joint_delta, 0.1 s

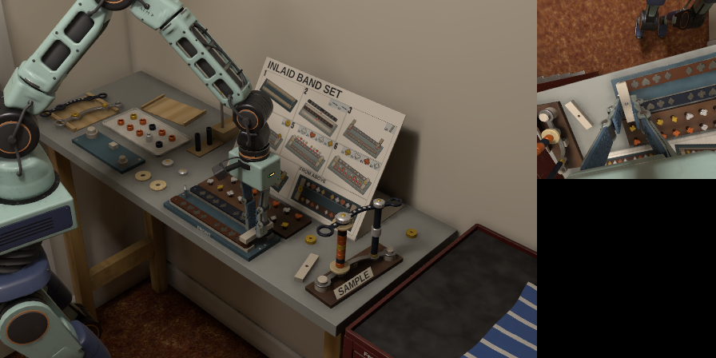R joints 15 37 -24 105 22 42 -64, 435 -274 63, 1 0 -100, -22 97 -1, 20. Torso joints 395. Base. Camera -276 -1412 1093, 45 69 -56, 84 -55 0

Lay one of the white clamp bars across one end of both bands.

R501510501502509489493492 B500500500
